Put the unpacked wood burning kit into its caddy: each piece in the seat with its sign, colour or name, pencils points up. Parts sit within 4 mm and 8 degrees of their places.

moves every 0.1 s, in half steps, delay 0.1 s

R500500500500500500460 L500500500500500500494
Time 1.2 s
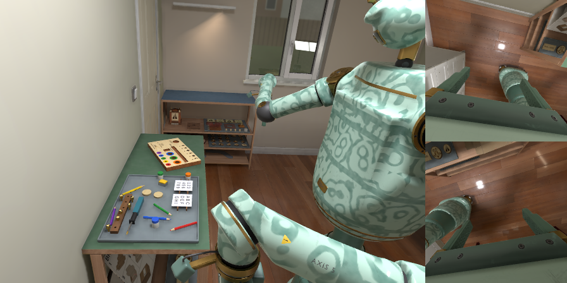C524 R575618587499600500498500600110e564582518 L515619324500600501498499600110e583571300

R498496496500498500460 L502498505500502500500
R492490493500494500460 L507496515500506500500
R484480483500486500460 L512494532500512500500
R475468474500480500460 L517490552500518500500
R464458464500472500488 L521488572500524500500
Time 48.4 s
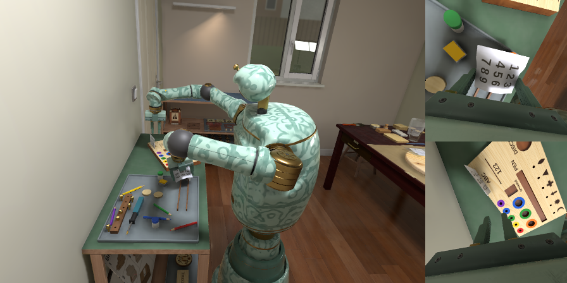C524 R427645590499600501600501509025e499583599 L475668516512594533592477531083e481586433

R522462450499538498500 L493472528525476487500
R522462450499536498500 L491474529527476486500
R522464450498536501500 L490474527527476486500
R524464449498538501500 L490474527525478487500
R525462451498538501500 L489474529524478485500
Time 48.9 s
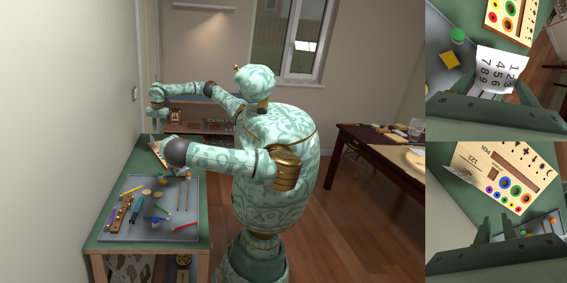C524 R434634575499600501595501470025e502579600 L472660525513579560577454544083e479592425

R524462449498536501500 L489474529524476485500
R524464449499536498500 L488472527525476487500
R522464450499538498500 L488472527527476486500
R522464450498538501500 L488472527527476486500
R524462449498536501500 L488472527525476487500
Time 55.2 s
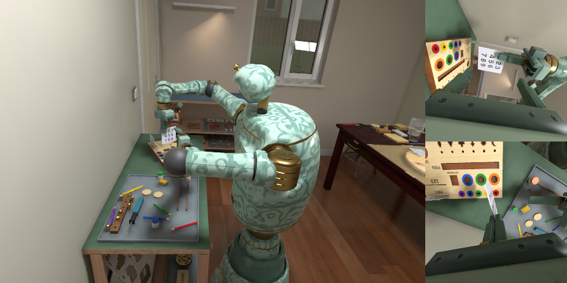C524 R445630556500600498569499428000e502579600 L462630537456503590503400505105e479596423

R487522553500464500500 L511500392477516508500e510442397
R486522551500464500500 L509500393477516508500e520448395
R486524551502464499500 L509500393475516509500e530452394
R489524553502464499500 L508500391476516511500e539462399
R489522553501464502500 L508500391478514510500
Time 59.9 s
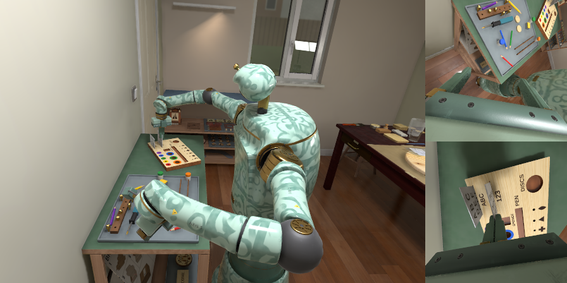C524 R431662610498600502587501550000e502590602 L471631396492580560562457565105e545590339

R501502502495500498500
R499502503495500498500
R499502503495500498500
hold
hold
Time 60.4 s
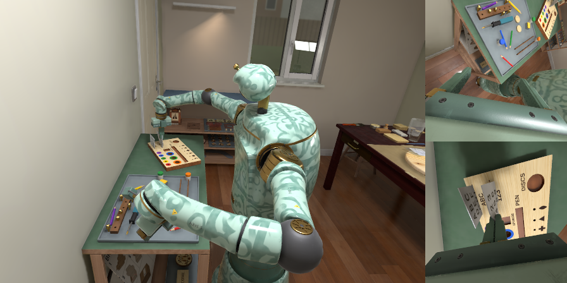C524 R431662610500600498587501550000e500591601 L471631396492580560562457565105e545590339

hold
R501494502
R501488502
R501484502
R500486500
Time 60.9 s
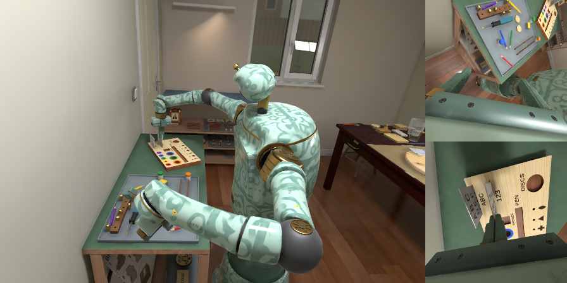C524 R431661611500600498587501550000e501590601 L471631396492580560562457565105e545590339

R500492500
hold
hold
R502498499
hold
hold
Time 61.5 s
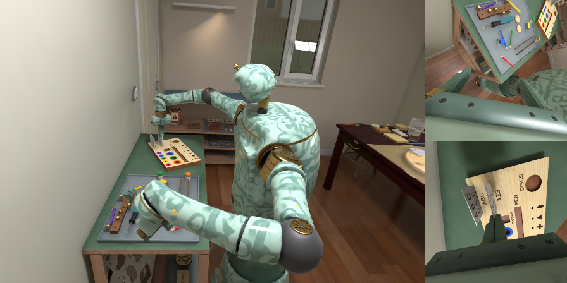C524 R431659611500600498587501550000e501590601 L471631396492580560562457565105e545590339

hold
R502502499503500501500
R501504497508500504500
R501504497506498504500
R502504499
hold
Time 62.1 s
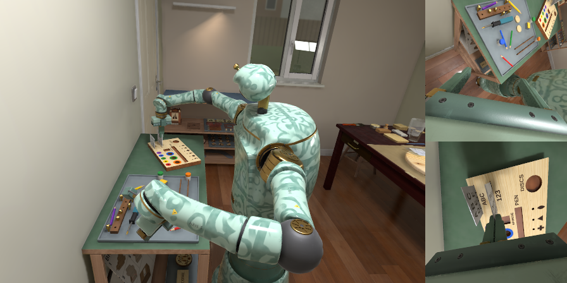C524 R431660610498600502586501550000e502590602 L471631396492580560562457565105e545590339

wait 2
R500500500
hold
R500502500
R502504499
R501504497
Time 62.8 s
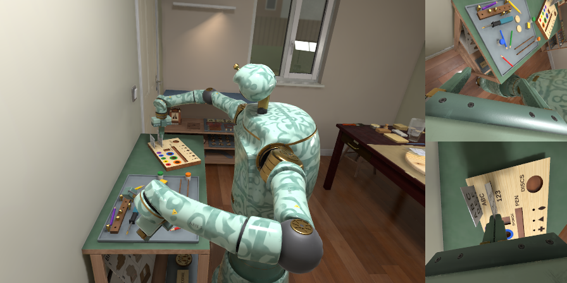C524 R431661610498600502586501550000e502590602 L471631396492580560562457565105e545590339

R503502497
R501500497497500499500
R501500502495500498500
R499502503495500498500
R499502503495500498500
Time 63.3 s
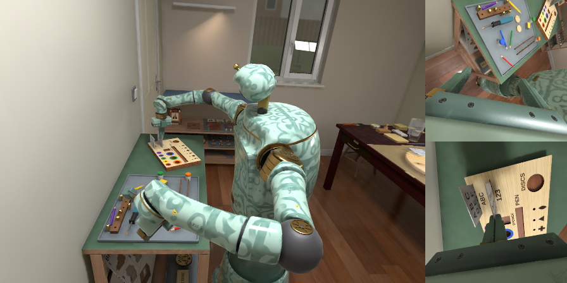C524 R431662610499600499586501550000e501591601 L471631396492580560562457565105e545590339

hold
hold
R501506502
R501512502
R501514502
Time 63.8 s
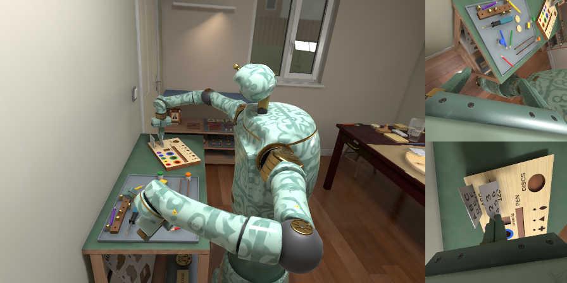C524 R431663610500600497586501550000e500591601 L471631396492580560562457565105e545590339

R500512500500500500513
R500508500
hold
hold
hold
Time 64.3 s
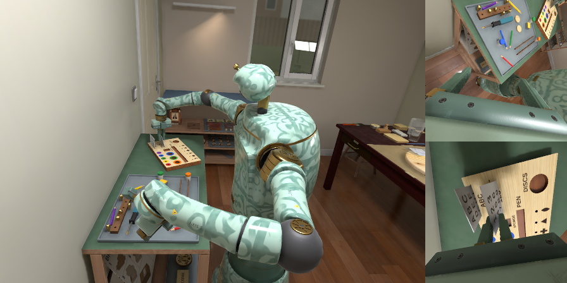C524 R431665610500600498586501550014e500592600 L471631396492580560562457565105e545590339

hold
R500488500
R501474497
R500464487
R500460470503496501512
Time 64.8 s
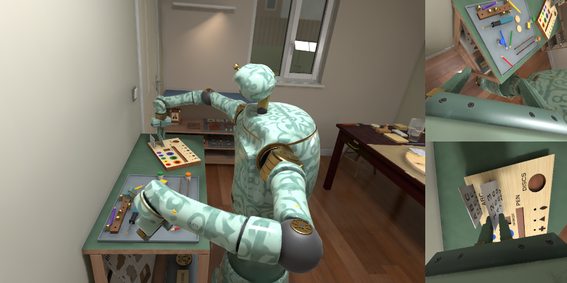C524 R431662610500600497586501550014e500591601 L471631396492580560562457565105e545590339

R497476437503492501500
R495494408503490503500e499486498
R494504394503488503500e488488491
R493508390503488503500
R493510390503488503500
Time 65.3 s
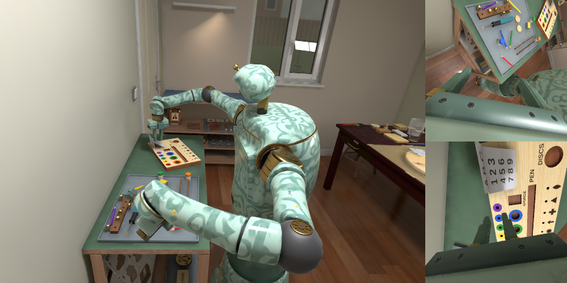C524 R429658588498600501582501558026e500587601 L471631396493580560562457565105e545590339

R495510391501488504500
R495510391501488504500
R494510392504488505500
R494510392504488505500
R494508392501488504500
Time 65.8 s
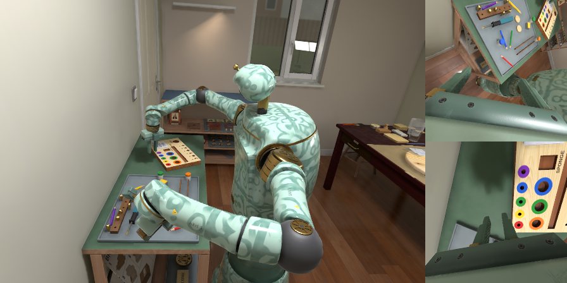C524 R427661558494600505575502567026e491587593 L471631396492580560562457565105e545590339

R495508391503488503500
R495508391503488503500
R494508392503486503500
R494510392504486505500
R494510392502488506500e459498421
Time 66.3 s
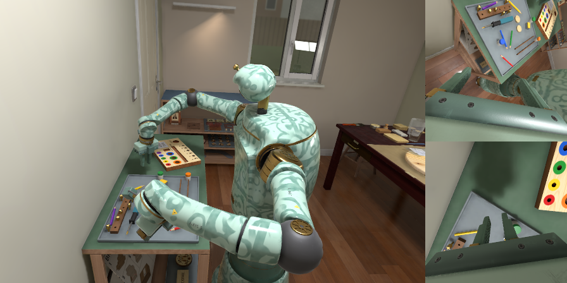C524 R425664528490599507566501575026e478587577 L471631396492580560562457565105e545590339

R494508392501488504500e464500417
R495508391503488503500
R496508393504488505500
R494508394504488505500
R494510400501488504500
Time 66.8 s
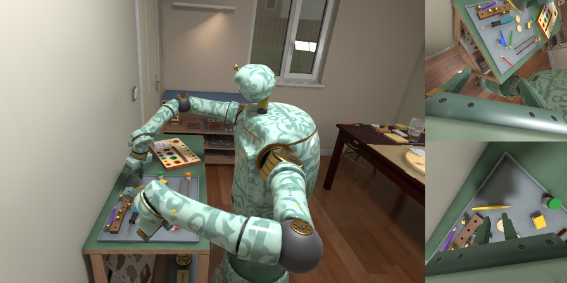C524 R423667498485598510557500582026e468588553 L471631396492580560562457565105e545590339

R495512415501490504500
R496512436501492504500
R499514460501494504500
R499514479
hold
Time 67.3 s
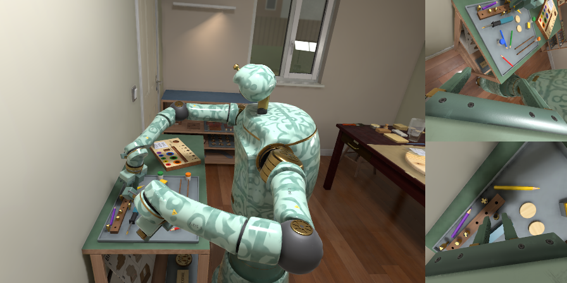C524 R422671480482598511551500586026e466592533 L471631396492580560562457565105e545590339

R500502500
hold
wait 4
R499504503
R499512504
R499520504
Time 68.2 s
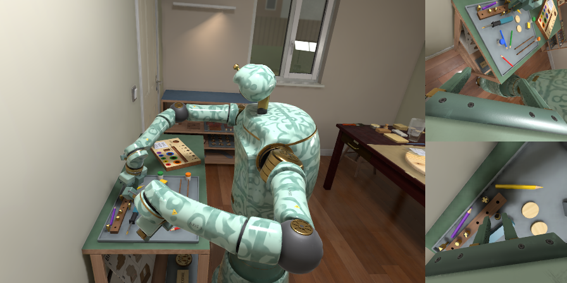C524 R422672479482598510551500586026e466593532 L471631396492580560562457565105e545590339

R499522504
R501518502
R500510500
R500504500
hold
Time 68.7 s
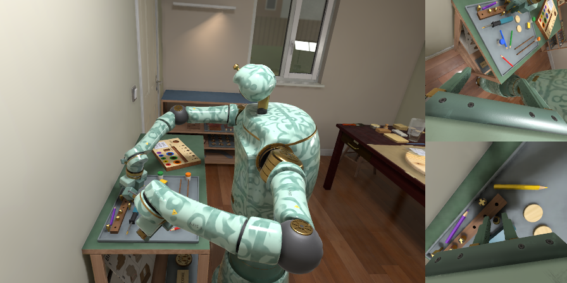C524 R422677480482598510551500586026e467596532 L471631396492580560562457565105e545590339

hold
R502498499500500500487
hold
hold
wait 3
R500490500
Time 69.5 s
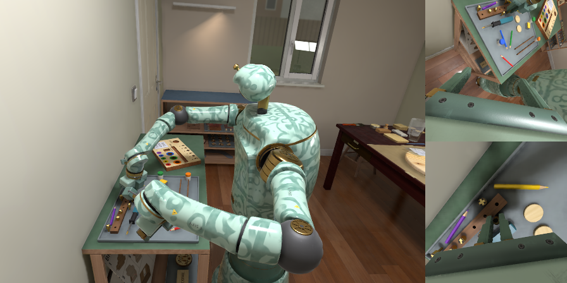C524 R422677480482598510551500586014e467596531 L471631396492580560562457565105e545590339

R501482502
R501472504
R505466509500504500500
R522470532500512500500
R537478561500520500500
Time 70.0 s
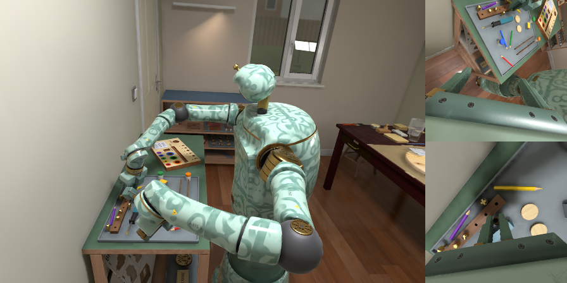C524 R423671482482598511553500585014e466591536 L471631396492580560562456565105e545590339

R548486583500524500500
R555494591499528498500
R559498594501528497500
R559500596501528497500
R559498596500530500500
